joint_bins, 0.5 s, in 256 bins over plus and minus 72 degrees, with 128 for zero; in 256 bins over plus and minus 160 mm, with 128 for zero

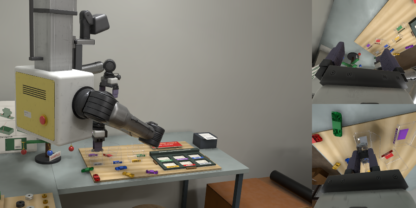R joints 61 5 -88 109 62 -98 131, 333 85 863, 0 0 -100, 50 87 0, 24. L joints 86 43 -72 87 87 -105 44, 585 272 1086, 0 0 -100, 0 -100 0, 94. Torso joints 327. Base. Camera -846 -1172 1493, 78 59 -22, 61 -79 7

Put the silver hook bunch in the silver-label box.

122 129 122 121 120 135 123 58 128 128 128 128 128 128 128 255 128 128 128 128
